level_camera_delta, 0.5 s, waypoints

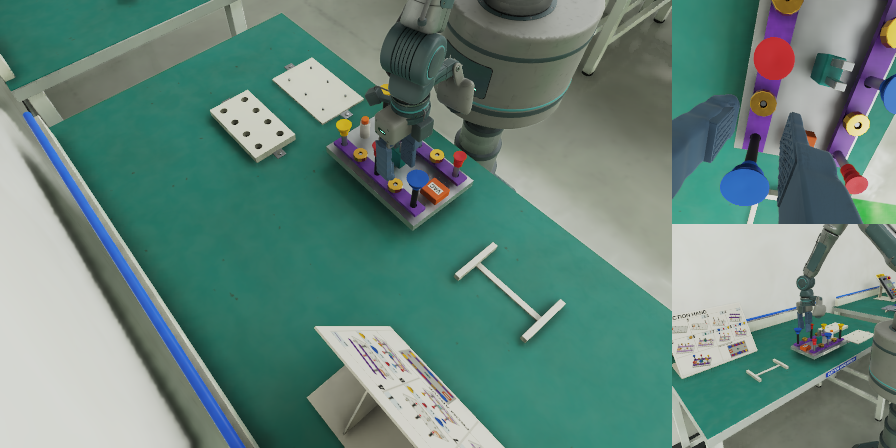R 110 696 594, 5 100 4, 80 -6 60, 39. Base. Camera 1652, -3 84 54, 100 3 0

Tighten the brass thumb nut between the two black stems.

R500507501500499500500 B500500500
